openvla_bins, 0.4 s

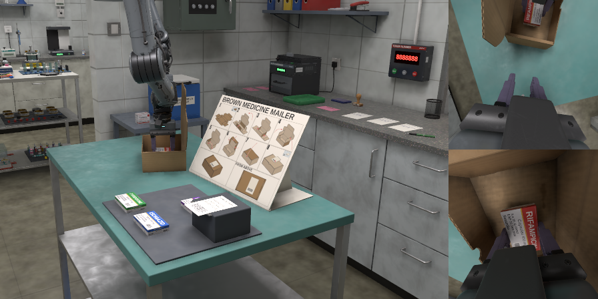R -232 10 1734, -1 96 29, 99 -4 16, 59. L -260 -191 1918, 5 100 -8, -99 3 -15, 34. Base. Camera 560, 1 -96 -29

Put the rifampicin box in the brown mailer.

128 141 132 127 130 128 149 128 128 128 128 128 128 93 128 128 128
